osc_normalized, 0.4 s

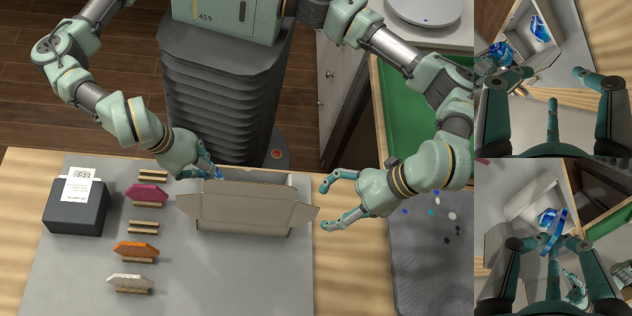R 480 99 987, -27 49 -83, -60 59 54, 4, tips 0 -15 147, 6 4 145, -5 4 146. L 501 379 1025, 14 -53 -83, -21 81 -55, 69, tips 0 43 147, 37 -22 147, -37 -21 147. Camera 948 272 1854, -51 -12 -85, -31 95 6

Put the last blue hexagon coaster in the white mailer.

[-0.049, 0.244, -0.069, 0.115, 0.197, -0.380, 1.00, 0.000, 0.000, 0.000, 0.000, 0.000, 0.000, 0.000, 0.000, 0.000, 0.000, 0.000, 0.000, 0.000, 0.000, 0.000, 0.02, 0.000, 0.000, 0.000, 0.000, 0.000, 0.000, 0.000, 0.000, 0.000]
